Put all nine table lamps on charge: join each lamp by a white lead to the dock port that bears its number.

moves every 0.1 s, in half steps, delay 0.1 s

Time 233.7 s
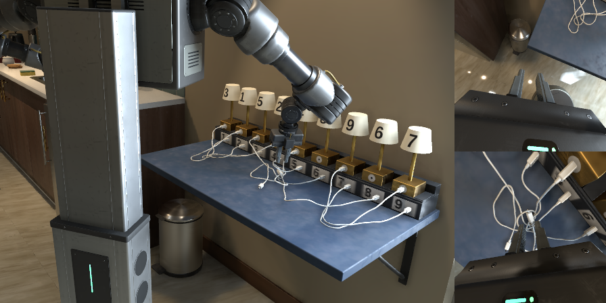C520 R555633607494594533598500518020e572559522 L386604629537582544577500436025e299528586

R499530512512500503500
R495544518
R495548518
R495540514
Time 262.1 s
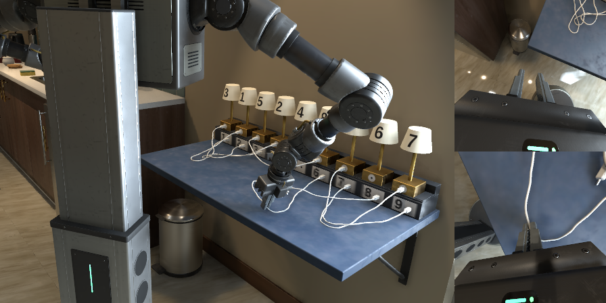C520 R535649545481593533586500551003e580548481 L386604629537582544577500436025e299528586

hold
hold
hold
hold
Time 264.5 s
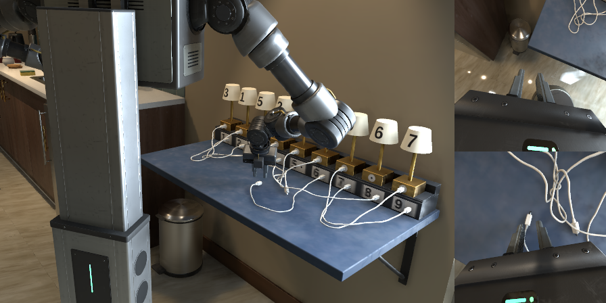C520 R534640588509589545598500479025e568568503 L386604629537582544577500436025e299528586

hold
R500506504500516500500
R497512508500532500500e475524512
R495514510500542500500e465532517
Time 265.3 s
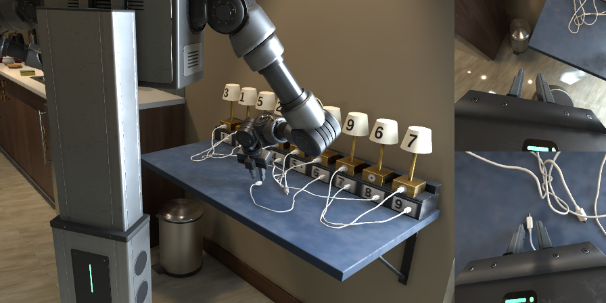C520 R533644591524589539585500447025e560575506 L386604629537582544577500436025e299528586

R505532516500530500500
R507528515500518498500
R505520510
R504510502
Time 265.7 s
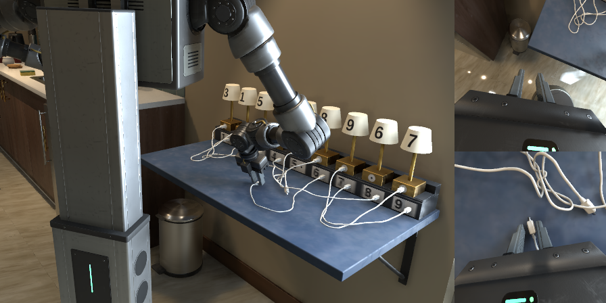C520 R534650594531589534574500433025e555578512 L386604629537582544577500436025e299528586

hold
hold
R500500500500500502475
hold
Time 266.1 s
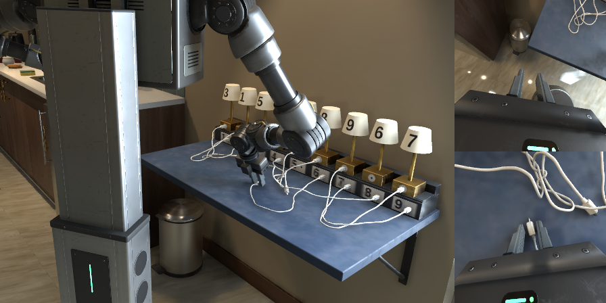C520 R534650594531589534575500433025e555578512 L386604629537582544577500436025e299528586

hold
hold
R500498500
hold
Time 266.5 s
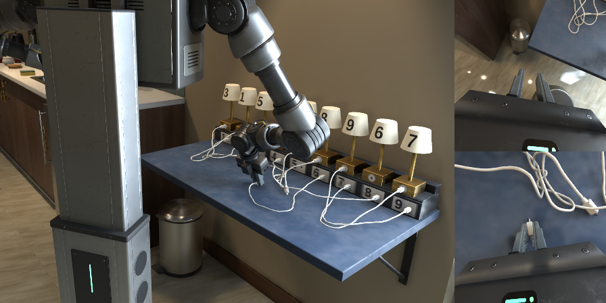C520 R534650594530589534574500433012e554578512 L386604629537582544577500436025e299528586

R500494500
R500474500
R504448498500502500500
R525432488500506500500
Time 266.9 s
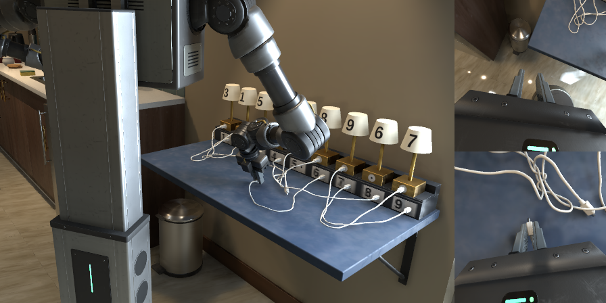C520 R534647594530589534575500433012e554578511 L386604629537582544577500436025e299528586

R554434476500508498500
R583450465500508498500
R600468458e479508440
R608480454500504500500e488502447
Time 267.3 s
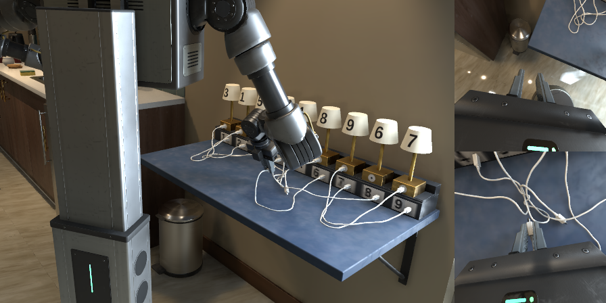C520 R545635589531589533572500430012e548583500 L386604629537582544577500436025e299528586

R612482455
R610484455498504500500
R608482454498504498500
R608482454e534476475
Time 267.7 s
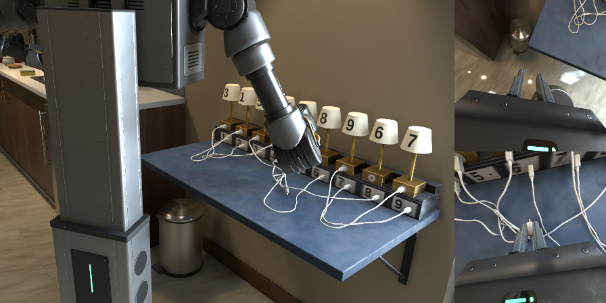C520 R569632579532589532570500429012e546582490 L386604629537582544577500436025e299528586

R608482456500504498500e550466474
R608484454500504500500e550462474
R606484454
R606482456500504500500
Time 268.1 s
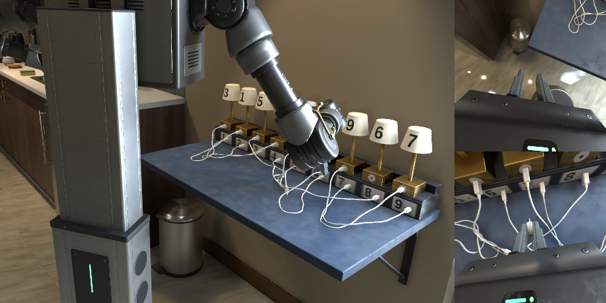C520 R591628570533589531569500427012e556575485 L386604629537582544577500436025e299528586

R606486456
R600502458500506500500
R593518465500506500500
R575526490500506498500
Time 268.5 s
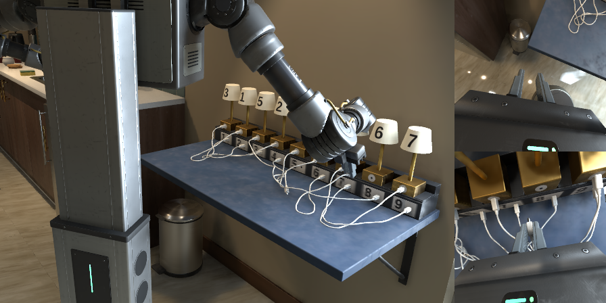C520 R608628563534589530566500425012e562570482 L386604629537582544577500436025e299528586

R557524513500504498500
R529514518
R509506511
hold
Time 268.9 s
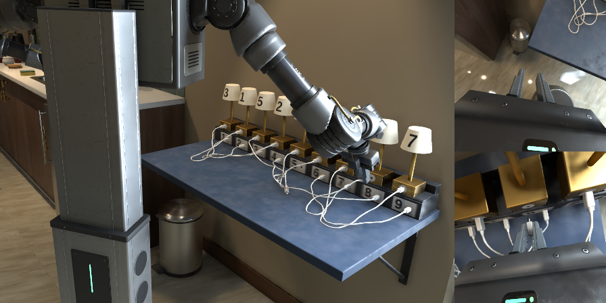C520 R618632564535589529565500424012e565568485 L386604629537582544577500436025e299528586

hold
hold
R500500502509500491500
R500502502518500479500
